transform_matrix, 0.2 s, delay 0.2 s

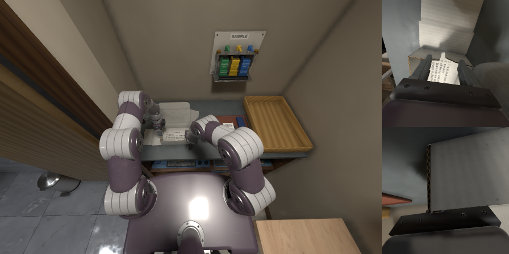R 516 -22 879, 66 -1 -75, -1 100 -3, 14. L 505 203 928, 0 1 -100, 100 2 0, 64. Base. Camera 8 -2 1707, 56 -1 -83, -2 -100 0
right matrix: -0.755 -0.009 0.656 0.516 -0.025 1.000 -0.015 -0.022 -0.656 -0.027 -0.755 0.879; gripper: 0.014
left matrix: -0.017 1.000 -0.001 0.505 1.000 0.017 0.007 0.203 0.007 -0.001 -1.000 0.928; gripper: 0.064
base: 0.000 0.000 0.000

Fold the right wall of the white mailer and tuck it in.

right matrix: -0.727 -0.008 0.687 0.509 -0.032 0.999 -0.022 -0.043 -0.686 -0.038 -0.727 0.879; gripper: 0.009
left matrix: -0.185 0.983 -0.012 0.499 0.983 0.185 0.003 0.228 0.005 -0.012 -1.000 0.949; gripper: 0.025
